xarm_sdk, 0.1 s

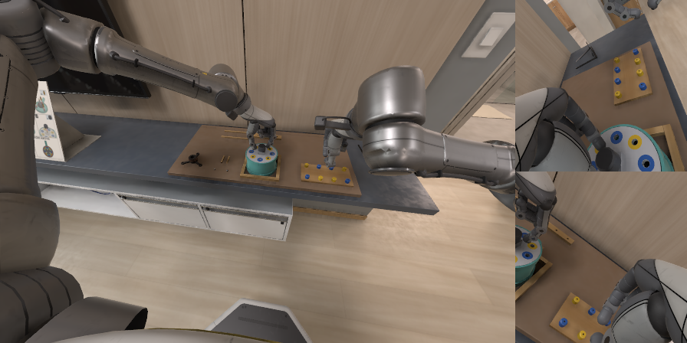R 517 -120 168, 0 0 -100, 100 0 0, 3, tips 17 37 122, 18 65 124, 7 47 80, -11 43 71. L 617 73 117, -1 2 -100, -41 91 3, 19, tips 15 -26 134, 16 -75 135, 7 -47 76, -11 -44 69. Base. Head 9 45. Camera 135 13 480, 69 11 -71, 15 -99 0
right.set_servo_cartesian([517.2, -120.3, 168.3, 179.9, -0.2, 90.2])
right.set_gripper_position(24)
right.move_thumb(17.5, 37.0, 122.0)
right.move_index(18.4, 65.3, 123.8)
right.move_middle(7.1, 47.2, 79.6)
right.move_ring(-10.7, 43.4, 71.0)
left.set_servo_cartesian([617.1, 73.4, 116.7, 178.5, -0.1, -156.0])
left.set_gripper_position(152)
left.move_thumb(14.6, -26.5, 134.0)
left.move_index(16.4, -75.1, 135.4)
left.move_middle(6.6, -47.3, 76.3)
left.move_ring(-11.1, -43.8, 68.6)
base.move(0.0, 0.0, 0.0)
head.move(8.8, 45.2)

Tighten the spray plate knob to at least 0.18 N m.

right.set_servo_cartesian([517.2, -120.8, 168.1, 179.9, -0.2, 90.2])
right.set_gripper_position(22)
right.move_index(18.4, 64.6, 123.7)
right.move_middle(6.6, 46.9, 79.5)
right.move_ring(-10.7, 43.2, 70.7)
left.set_servo_cartesian([615.4, 72.4, 116.9, 178.8, -0.2, -140.2])
left.set_gripper_position(149)
left.move_thumb(15.1, -26.3, 134.0)
left.move_index(16.3, -74.7, 135.4)
left.move_middle(6.7, -47.4, 77.9)
left.move_ring(-11.1, -43.5, 70.2)
